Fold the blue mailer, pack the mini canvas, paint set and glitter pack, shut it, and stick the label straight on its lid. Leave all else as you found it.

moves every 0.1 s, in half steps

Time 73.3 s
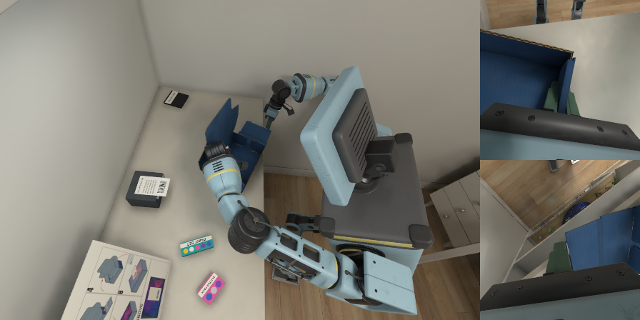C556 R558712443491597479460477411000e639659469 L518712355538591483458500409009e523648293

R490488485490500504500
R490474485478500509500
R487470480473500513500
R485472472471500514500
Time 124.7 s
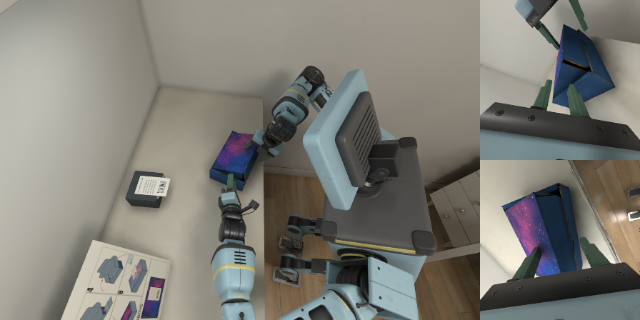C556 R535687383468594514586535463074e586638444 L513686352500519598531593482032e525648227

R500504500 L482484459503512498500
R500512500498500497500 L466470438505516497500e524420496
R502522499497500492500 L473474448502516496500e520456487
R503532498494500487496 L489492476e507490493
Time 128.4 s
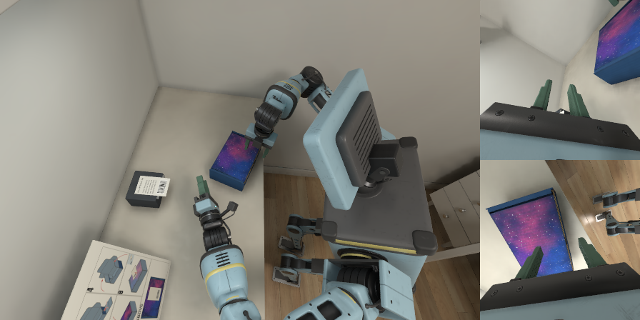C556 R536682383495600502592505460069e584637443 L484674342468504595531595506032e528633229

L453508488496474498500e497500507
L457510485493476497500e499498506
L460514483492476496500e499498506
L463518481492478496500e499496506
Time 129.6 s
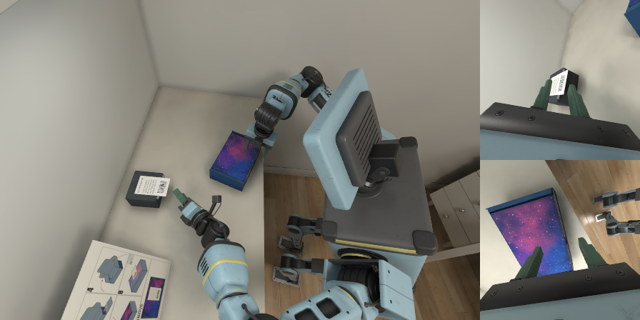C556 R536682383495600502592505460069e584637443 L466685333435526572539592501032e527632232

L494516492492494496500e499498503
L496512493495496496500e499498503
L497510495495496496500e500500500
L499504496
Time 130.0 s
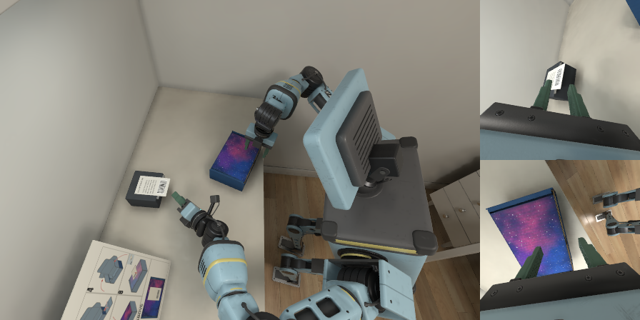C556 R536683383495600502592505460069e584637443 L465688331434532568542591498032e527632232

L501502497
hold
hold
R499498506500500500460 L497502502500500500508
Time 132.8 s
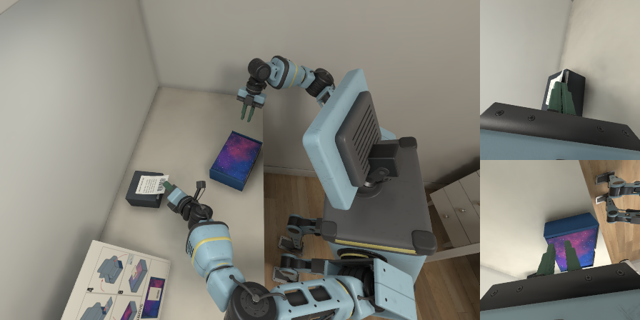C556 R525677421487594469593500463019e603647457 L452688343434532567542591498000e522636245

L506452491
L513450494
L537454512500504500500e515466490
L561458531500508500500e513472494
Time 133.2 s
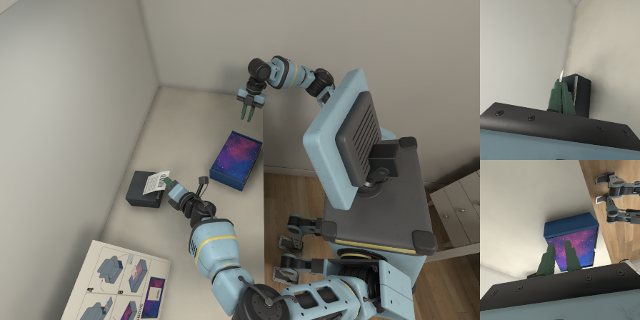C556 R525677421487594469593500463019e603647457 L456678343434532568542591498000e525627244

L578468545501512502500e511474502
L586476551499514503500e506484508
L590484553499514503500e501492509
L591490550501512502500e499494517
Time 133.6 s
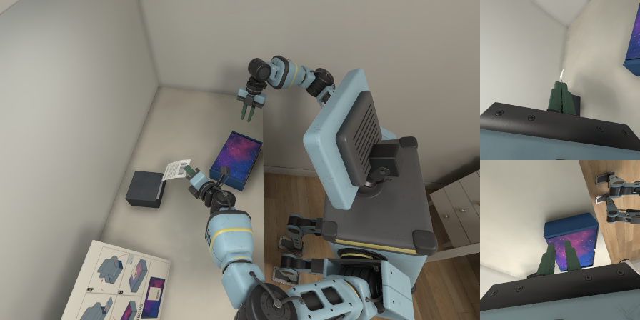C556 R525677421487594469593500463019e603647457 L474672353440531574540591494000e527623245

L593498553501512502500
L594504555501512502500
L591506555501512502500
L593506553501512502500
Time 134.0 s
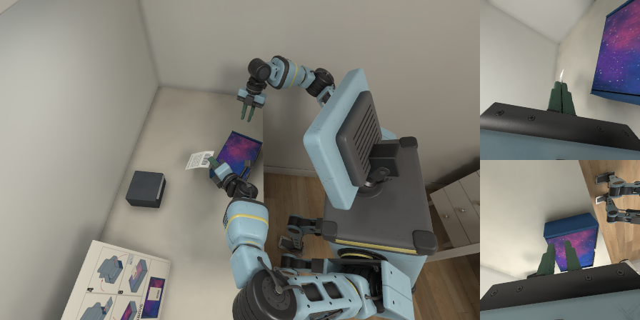C556 R525677421487594469593500463019e603647457 L492672363446530578539592491000e526622252

L593506553501512502500
L593506553501514502500
L592506552498514501500
L588506550498512501500
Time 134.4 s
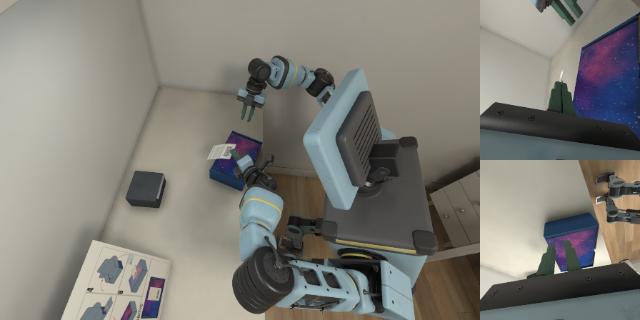C556 R525677421487594469593500463019e603647457 L514674376454529584536592487000e527620263

L573504541501510502500
L556506530501508502500
L530502516
hold
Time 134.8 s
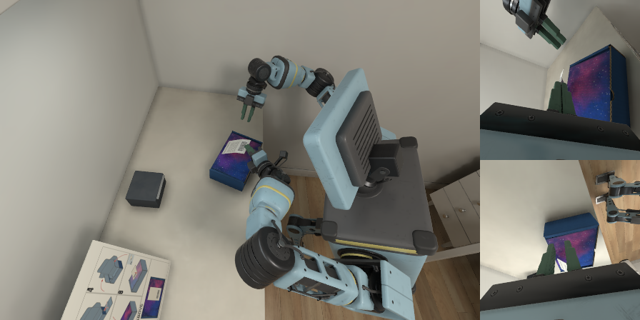C556 R525677421487594469593500463019e603647457 L527675383458529586535593486000e528620272

hold
hold
hold
hold
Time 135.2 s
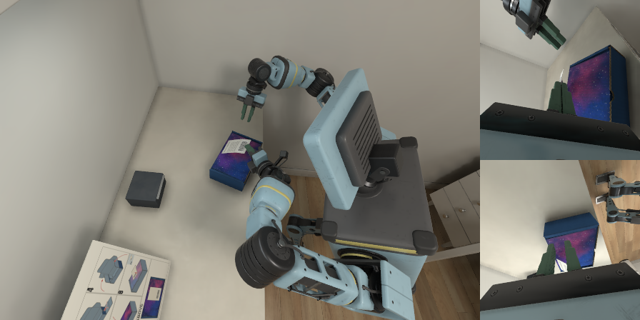C556 R525677421487594469593500463019e603647457 L527674383458529586535593486000e528620272

L498500501
hold
hold
hold
R493502483 L497518499
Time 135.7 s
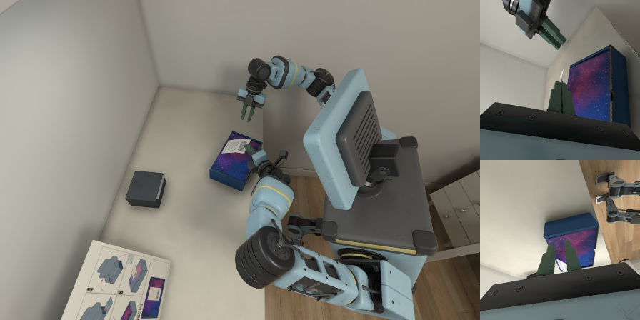C556 R525677421487594469593500463019e603647457 L526674383458529586535593486000e528620272

R486506464 L497534499
R475510444 L498540501
R470512433 L502534499
R467518426 L508532497
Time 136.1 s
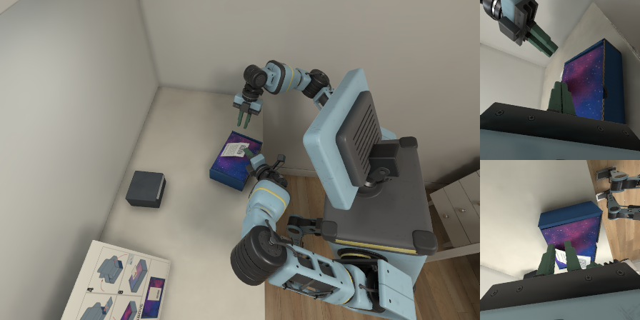C556 R520679410487594469593500463019e597647454 L526682383458529586535593486000e525626273

R466522419e451498470 L513530494
R466528419e453498469 L513530494
R469532424e453506469 L513530494
R475532437e461508473 L509524496
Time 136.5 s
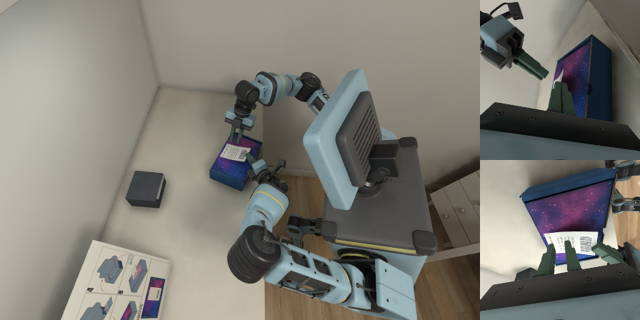C556 R513684394487594469593500463019e586647447 L529688381458529586535593486000e523631275

R480530451 L506520498
R488532474 L504512499
R497536492 L503510501
R502532499 L503504501
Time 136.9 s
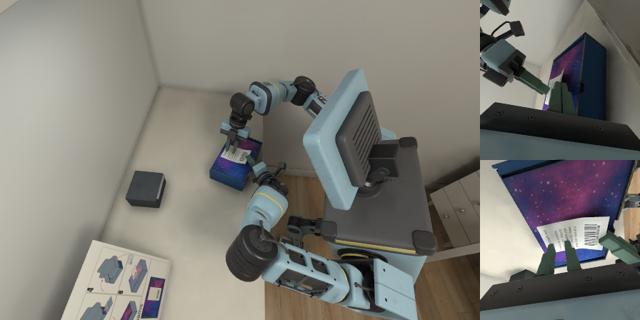C556 R511692387487594469593500463019e582650444 L530691381458529586535593486000e523634276

R500524500 L500498500500500500513
R500514500 L500492500
L503492498
L513494494
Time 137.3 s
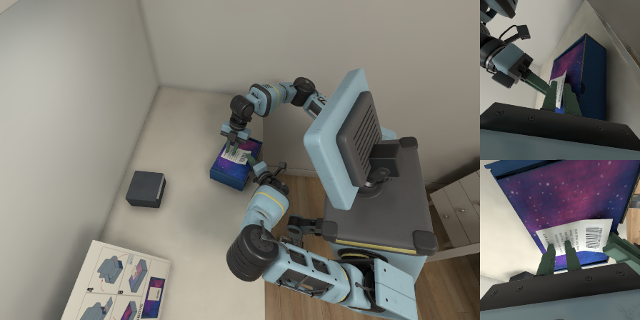C556 R511693387487594469593501463019e582652445 L530690381458529586535593486013e523633276

L519496492
L527496490
R500508500 L527490482
R500496500 L506476458503504505500
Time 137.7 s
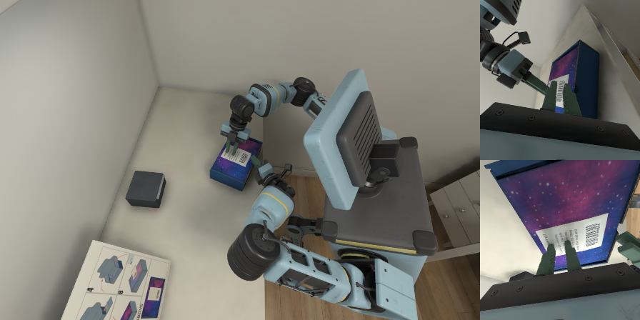C556 R511693387487594469593501463019e582652445 L535689378458529586535593486013e524631276

R504482499 L479466428507510510500
R527476487 L456460402509514513500
R554482476e524486518 L447458391511514512500
R561498476e528492520 L442462394511514512500
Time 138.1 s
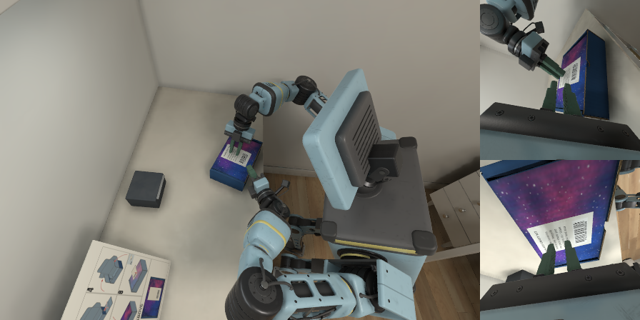C556 R516690384487594469593500463019e585650446 L528681359464520591526596489013e523630248

R554512481e524502518 L441466400509512513537
R533526488e515508512 L449476419508510512500
R511528495 L463482441506508508500
R500518500 L480492470
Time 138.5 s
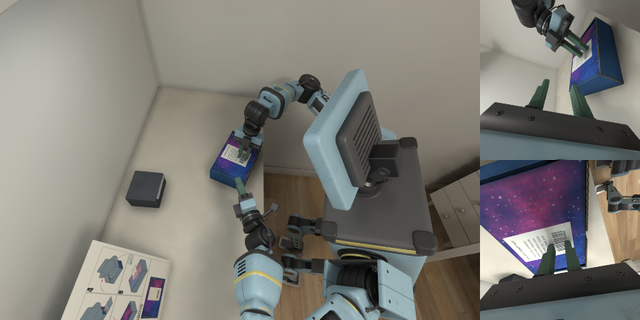C556 R524694382487594469593501462019e588651449 L518675343469512594518598493041e532638219

R500506500
R500490500
R502470506
R512450533 L500498500
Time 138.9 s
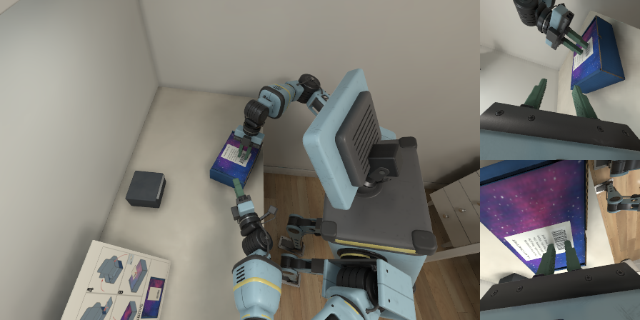C556 R524691382487594469593500463019e588650449 L516675341470512595517598493050e532639217

R528444563500502500531
R537442588
R543444601e575486537
R545448607e578490535
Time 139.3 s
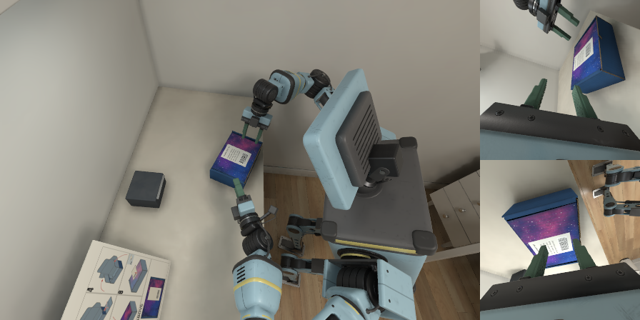C556 R531679399486594469592501462050e601647456 L517674341470512595517598493050e533638217

R545454607e571494527
R542462607e569502524
R540468600499498498500e557504517
R534476583e544502512
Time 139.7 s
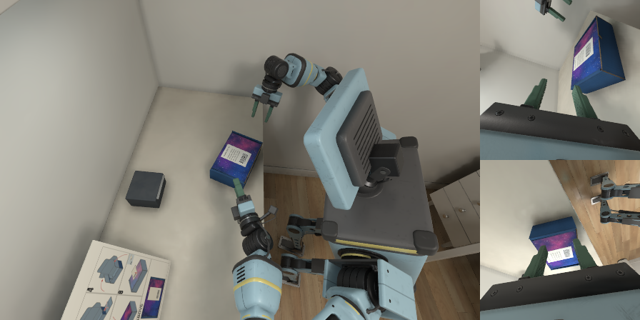C556 R541671422487594468593500462050e616647462 L517674341470512595517598493050e532638217

R524482558e530498506
R513490530
hold
hold
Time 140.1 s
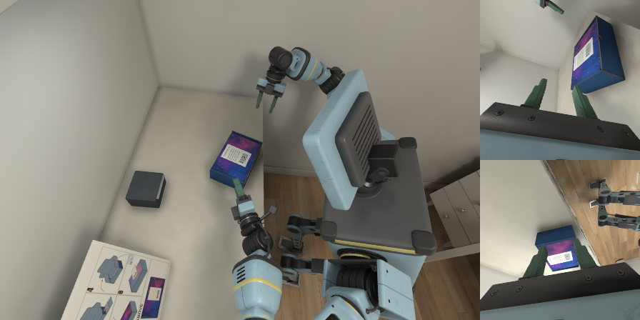C556 R544668430487594468593500462050e620647462 L517674341470512595517598493050e533638217

R497500499
hold
hold
hold
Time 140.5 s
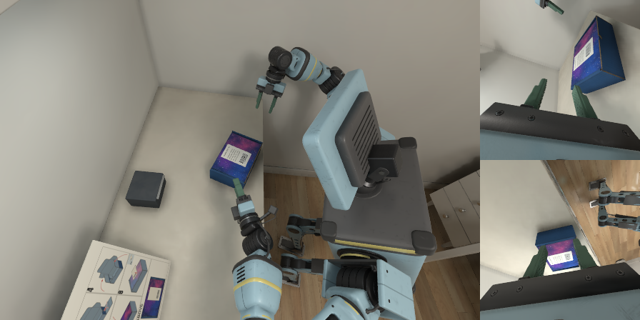C556 R544668430487594469593500462050e620646462 L517674341470512595517598493050e533638217

hold
hold
hold
hold
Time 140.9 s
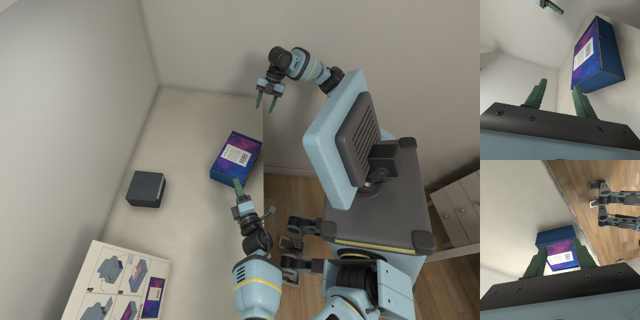C556 R544668430487594469593500462050e620646462 L517674341470512595517598493050e533638217

hold
hold
hold
hold
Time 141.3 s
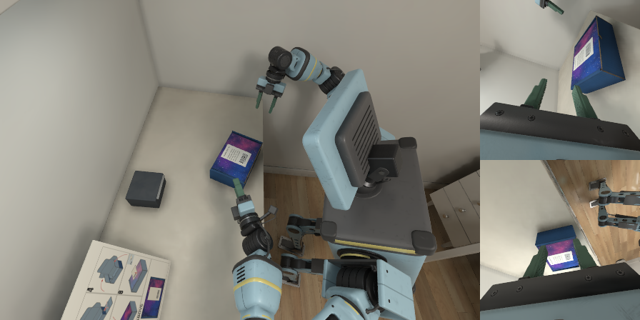C556 R544668430487594469593500462050e620646462 L517674341470512595517598493050e533638217

done
